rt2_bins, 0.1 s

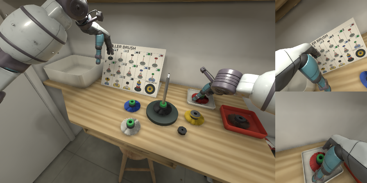R 871 -225 821, 30 29 -91, 70 -72 0, 76, tips 21 -8 153, 21 123 155, 8 54 93. L 791 340 1039, 0 0 -100, -100 0 0, 119, tips 22 14 152, 30 -130 154, 6 -130 154. Camera 260 22 1250, 77 20 -60, 25 -97 0

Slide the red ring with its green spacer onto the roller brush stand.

0 128 128 125 128 128 129 92 128 128 128 128 128 128 128 128 128 128 128 128 128 128 128 0 128 128 128 128 128 128 128 128 128
